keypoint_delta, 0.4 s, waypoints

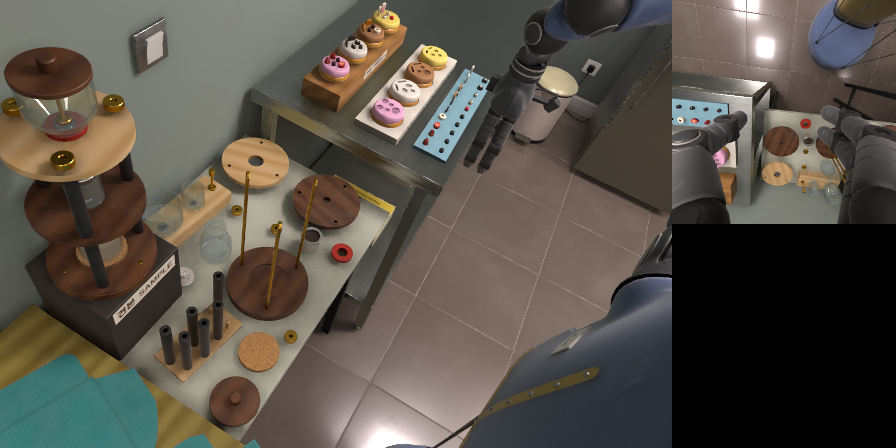R 438 665 791, 0 100 0, -43 0 -90, 97, tips 0 -61 177, 15 58 178, -15 58 178. Camera 1816, 14 77 62, 98 -18 0

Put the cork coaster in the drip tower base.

R555501549461519467429465482t500500500i500500500m500500500
